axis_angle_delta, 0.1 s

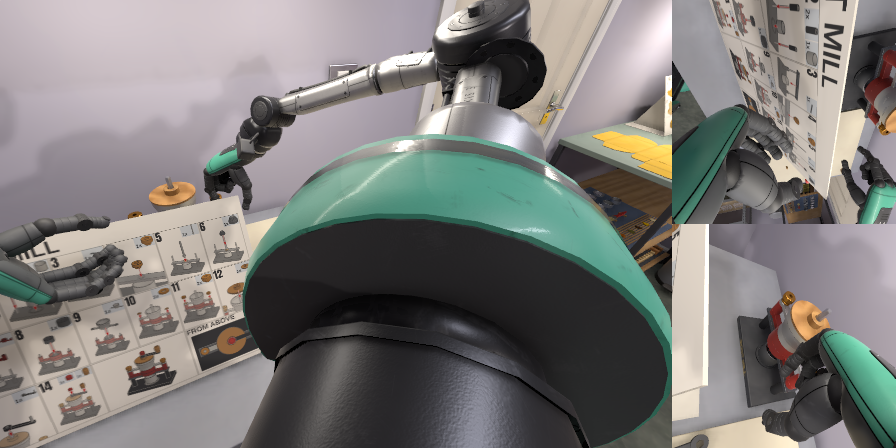R 396 -530 190, 1 0 -100, 98 18 1, 27, tips 15 16 125, 15 72 125, 6 43 75, -10 40 66, -21 39 60. L 419 -286 283, -27 -95 -17, 1 -18 98, 30, tips 15 -24 124, 21 -69 126, 4 -69 125, -12 -70 122, -28 -72 109. Base. Head -73 38. Camera 44 -83 564, 20 -76 -62, -96 -29 4

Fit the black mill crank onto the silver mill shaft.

right position: -3.2 0.3 -4.4; rotation: 0.03 0.09 1.00 6.5; gripper: 2.2; thumb: 0.0 0.3 -0.1; index: 0.0 -0.7 -0.1; middle: 0.0 0.0 -0.1; ring: 0.0 0.0 0.0; little: 0.0 0.0 -0.1
left position: 0.0 0.0 0.0; gripper: 3.0; thumb: 0.0 0.0 0.0; index: 0.0 0.1 0.0; middle: 0.0 0.0 0.0; little: 0.0 0.0 0.0
base: 0.0 0.0 0.0
